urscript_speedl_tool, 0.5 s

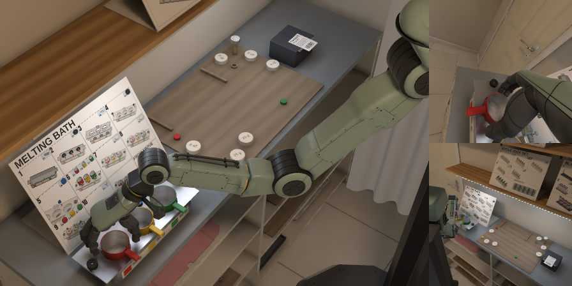R -255 1339 927, 1 100 0, -96 1 -27, 85, tips 20 4 149, 31 108 150, 8 108 150, -13 48 79. Base. Camera 1422, 0 72 69, 100 0 0

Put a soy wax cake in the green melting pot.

speedl(in_tool([0.000, 0.000, -0.057, 0.00, 0.00, 0.00]), a=5)
rq_move(70)
set_thumb([0.000, 0.002, 0.000])
set_index([0.000, 0.000, 0.000])
set_middle([0.000, 0.000, 0.000])
set_ring([0.000, 0.000, 0.000])
set_base([0.000, 0.000, 0.000])
